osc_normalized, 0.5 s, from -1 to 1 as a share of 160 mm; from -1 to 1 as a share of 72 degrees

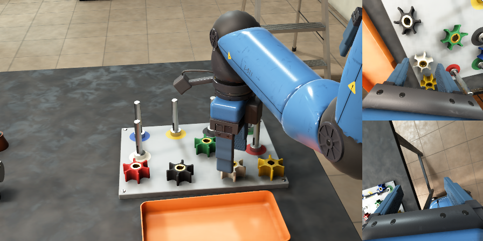R 583 -37 171, 32 11 -94, -25 -95 -20, 94. L 478 270 57, 0 0 -100, 81 -59 0, 62. Camera -226 497 571, 84 -16 -52, -21 -98 -3

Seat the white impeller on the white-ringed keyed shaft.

[0.001, 0.001, 0.000, 0.000, 0.000, 0.000, -1.00, 0.003, 0.001, -0.173, 0.000, 0.000, 0.007, -0.32]
